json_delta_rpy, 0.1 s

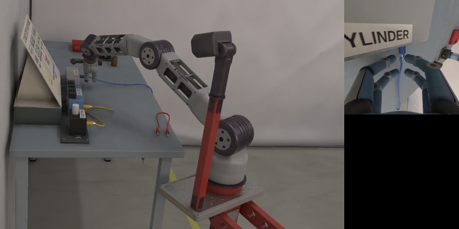R 1191 52 900, 54 -35 -77, 69 -33 64, 17, tips 18 -19 146, 18 14 146, -18 13 145, -18 -14 146. Base. Camera -598 1149 1596, 68 -63 -38, -64 -76 13

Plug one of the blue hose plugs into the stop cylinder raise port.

{"arm": {"position": {"x": -6.4, "y": -3.4, "z": 9.8}, "grip": 0.48, "index": {"index_x": 0.0, "index_y": 1.1, "index_z": -0.1}}}
